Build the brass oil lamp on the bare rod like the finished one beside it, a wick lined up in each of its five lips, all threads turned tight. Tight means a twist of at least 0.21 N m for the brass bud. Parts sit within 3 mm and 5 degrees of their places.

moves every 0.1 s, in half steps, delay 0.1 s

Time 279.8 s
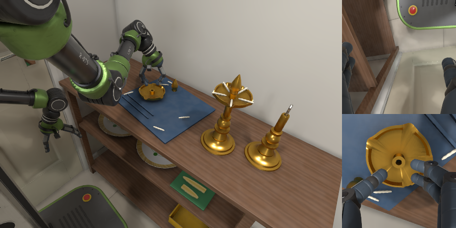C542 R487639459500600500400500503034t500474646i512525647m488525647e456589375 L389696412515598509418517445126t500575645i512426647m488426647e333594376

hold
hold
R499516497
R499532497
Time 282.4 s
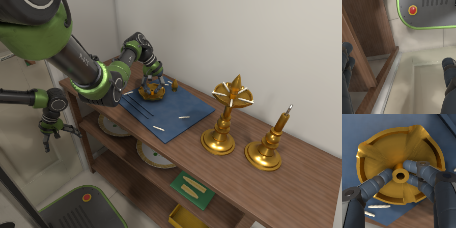C542 R487650459500600500400500501014t500484645i512514646m488516646e456589374 L389696412515598509418517445126t500575645i512426647m488426647e333594376

R529436489t500521490i500484493m500482493
R559418480t500523489i500481492m500479491
R591404468503502499500t500526486i500479490m500476489
R613404460t500527486i500478490m500475489
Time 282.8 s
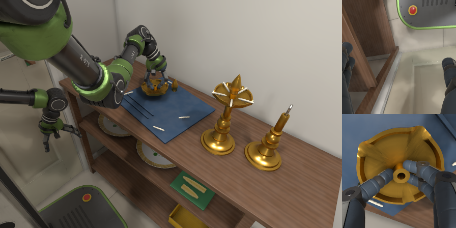C542 R493641457500600500400500501013t500485644i512514646m488517647e458590373 L389696413515598509418517445126t500575645i512426647m488426647e333594376

R626408453i500479490
R631412453501502498500
R631414453
R630414455501502498500
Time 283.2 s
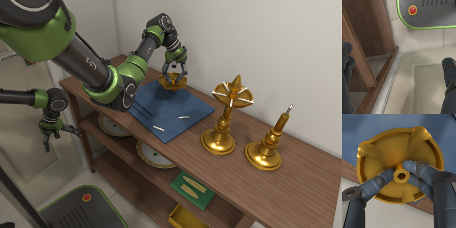C542 R514626450500600501400500502013t500486644i512513646m488517647e465590371 L389696412515598509418517445126t500575645i512426647m488426647e333594376

R631416453
R632416454
R633416457501502498500
R634418455
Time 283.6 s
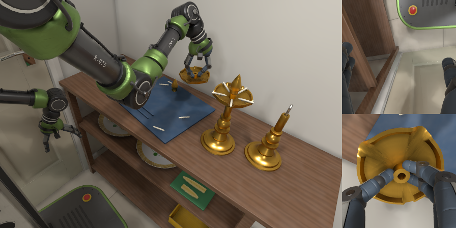C542 R536613443500600501400500503013t500486644i512513646m488517647e476586372 L389696412515598509418517445126t500575645i512426647m488426647e333594376

R632420451
R630420446501500498500
R624422436t500526487m500474488
R620426422
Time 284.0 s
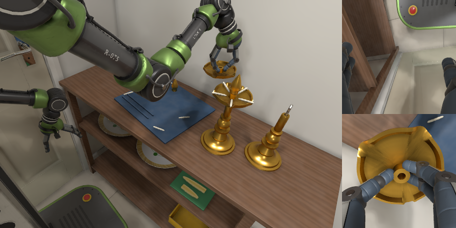C542 R558600436501600501400501503013t500486644i512513646m488517647e488579373 L389696412514598509418517445126t500575645i512426647m488426647e333593376

R609432405
R601436391
R590444378
R580452371498500499500
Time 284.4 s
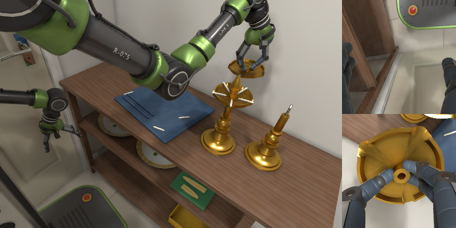C542 R577590421501600502400501503013t500486644i512513646m488517647e500574370 L389696412514598509418517445126t500575645i512426647m488426647e333593376

R571460363
R566466358497500501500
R561474356
R556484357
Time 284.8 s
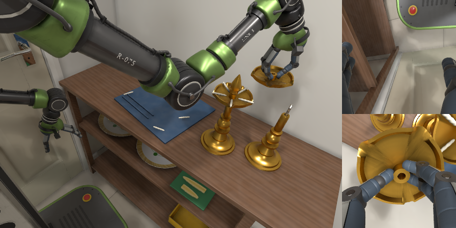C542 R590584398501600501400501503013t500486644i512513646m488517647e508573360 L389696412514598509418517445126t500575645i512426647m488426647e333593376

R543494375
R531504403498498499500
R516504442
R506500473
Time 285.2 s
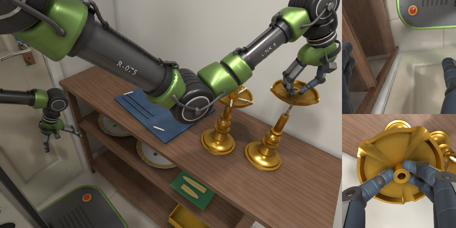C542 R598584378500600500400500503013t500486644i512513646m488517647e513574350 L389696412514598510418517445126t500575645i512426647m488426647e333593376

R499494493500500500500
hold
hold
hold
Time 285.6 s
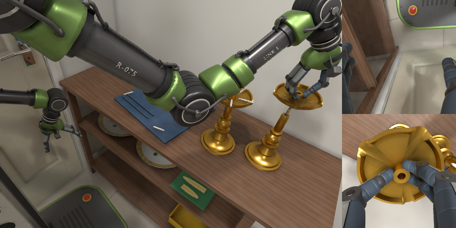C542 R599585376500600500400500502013t500486644i512513646m488517647e513574348 L389696412514599509418517445126t500575645i512426647m488426647e333594376

Rt500525487m500473487
hold
R494492503
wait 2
R496492500
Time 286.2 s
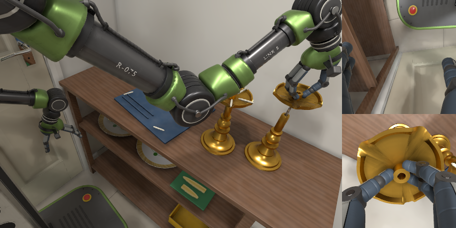C542 R599585376500600500400500502013t500485644i512513646m488517647e513574348 L389696412514599510418517445126t500575645i512426647m488426647e333593376

hold
hold
R498500499502500505500
R499506497504500514500
R499512497
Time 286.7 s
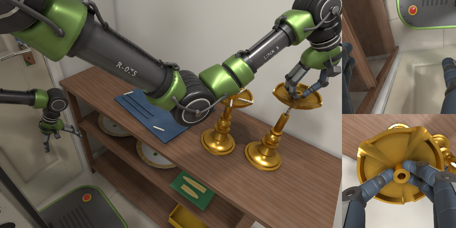C542 R599585376499600500400499502013t500485644i512513646m488517647e513574348 L389696412514598510418517445126t500575645i512426647m488426647e333593376

R498516499502500508500
R497518501
R496520500
R496532500
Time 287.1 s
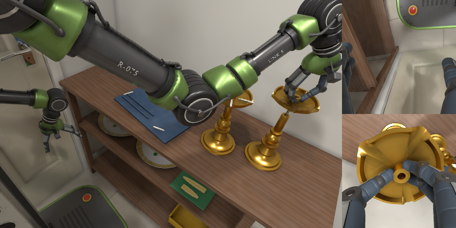C542 R599589376494600502400494502013t500485644i512513646m488517647e514573348 L389696412514599510418517445126t500575645i512426647m488426647e333593376

R496544500
R497546501
R496536500
R496520500
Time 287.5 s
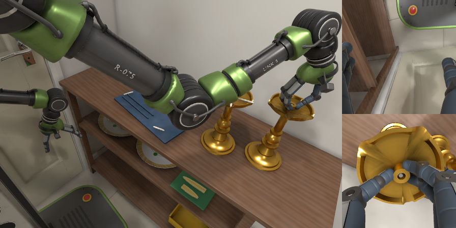C542 R599597376494600502400494502013t500485644i512513646m488517647e512576347 L389696412514599510418517445126t500575645i512426647m488426647e333593376

hold
hold
Rt500524488m500473486
hold
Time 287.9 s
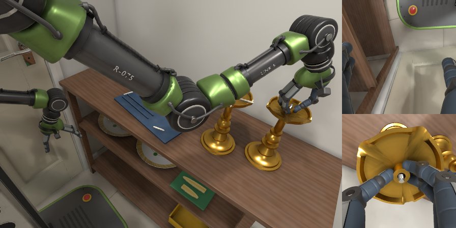C542 R599599376494600502400494502013t500485644i512513646m488517647e511577347 L389696412514599510418517445126t500575645i512426647m488426647e333593376

hold
R497496501t500513495i500489496m500486495
Rt500501500i500500501m500500501
Rt500499500i500502500m500502500
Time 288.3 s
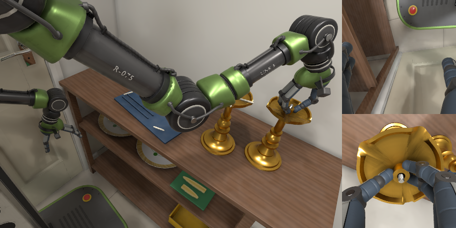C542 R599599376494600502400494502014t500484645i512513646m488517647e511577347 L389696412514599510418517445126t500575645i512426647m488426647e333593376

R496496498t500498500i500503500m500503500
Rt500497499i500503499m500503499
R496496503500498500500t500492499i500509499m500507499
R490480518499498502500t500488500i500513500m500510499
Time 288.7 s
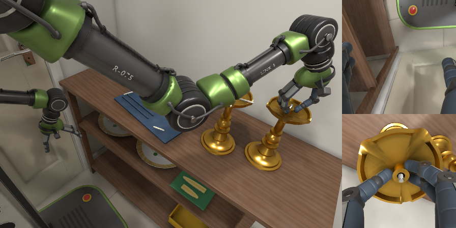C542 R599599376494600502400494502020t500481645i512517646m488521647e511577347 L389696412514598510418517445126t500575645i512426647m488426647e333593376

R482464540500498504500t500490501i500511500m500507500
R466462582499496506500
R452474617498496508500
R435492643497494510500
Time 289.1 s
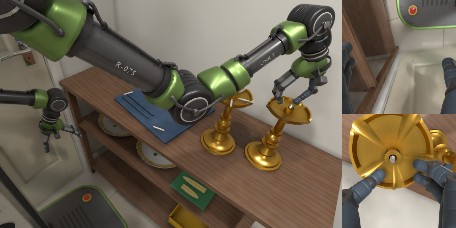C542 R596594384492600501400491500041t500470645i512528646m488529647e512575350 L389696412514598510418517445126t500575645i512426647m488426647e333594376

R427504649497494510500
R417516646500494509500
R411524638501494507500
R400536628502492505500
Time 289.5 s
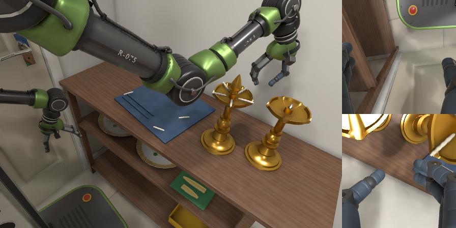C542 R583595409486599499401486497041t500470645i512529646m488529647e509571362 L389696412514599509418517445126t500575645i512426647m488426647e333594376

R393544619502492505500
R388554612503490504500
R384558607502490501500
R382562602502488501500
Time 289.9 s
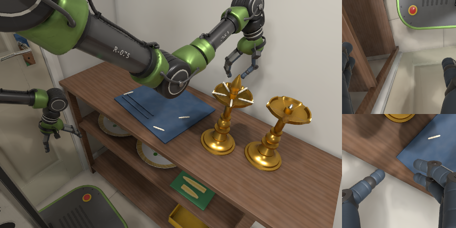C542 R566603429484599499402484492041t500470645i512529646m488529647e500573370 L389696412514598509418517445126t500575645i512426647m488426647e333593376

R380564598502488501500
R382564599504488502500
R381564597504490502500
R382562599504490502500
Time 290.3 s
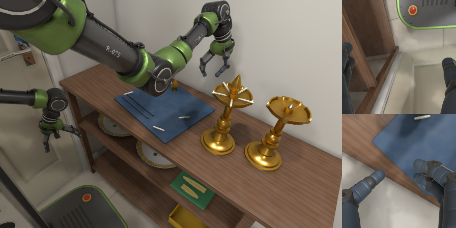C542 R546614446483599499402483486041t500470645i512529646m488529647e490576376 L389696412514598509418517445126t500575645i512426647m488426647e333594376

R382562599504490502500
R382564599504490502500
R386564595504490502500
R403562577504492502500
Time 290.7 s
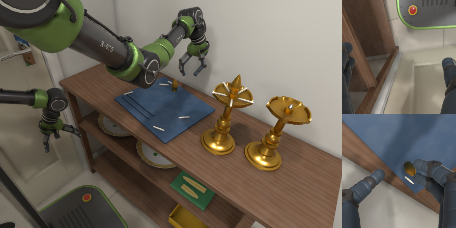C542 R526625463482598499404482480041t500470645i512529646m488529647e481576382 L389696412514598509418517445126t500575645i512426647m488426647e333594376

R428554556503494499500
R458536531503496499500
R479518514
hold
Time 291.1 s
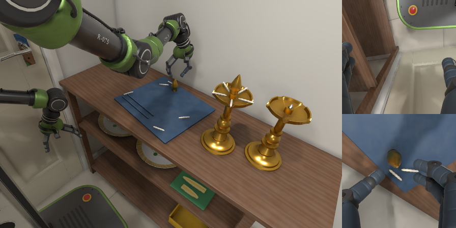C542 R514634472482598499404483476041t500470645i512529646m488529647e475572388 L389696413515598509418517445126t500575645i512426647m488426647e333594376

hold
hold
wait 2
R502498496
R505500496
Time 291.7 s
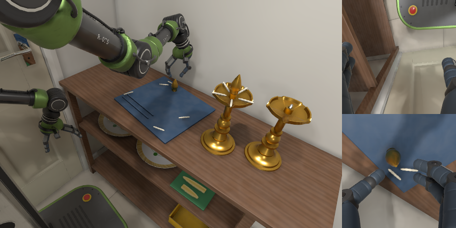C542 R514634473482598500405483476041t500470645i512529646m488529647e475572388 L389696412515598509418517445126t500575645i512426647m488426647e333594376

hold
hold
hold
R499514497
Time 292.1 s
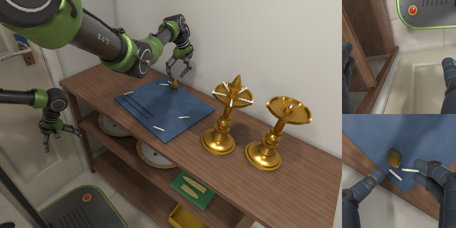C542 R515634473482598500405483476041t500470645i512529646m488529647e475572388 L389696412515598509418517445126t500575645i512426647m488426647e333594376

R499530497
R499544497
R499548497
R499550497
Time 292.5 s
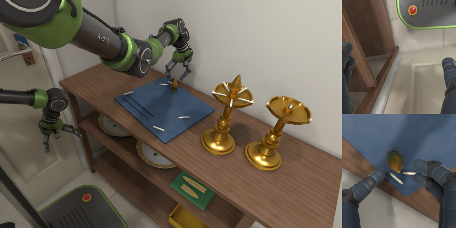C542 R514639473482598499405482476041t500470645i512529646m488529647e475572389 L389696412515598509418517445126t500575645i512426647m488426647e333594376

R499550497
R499542497
R499532497
R499518497
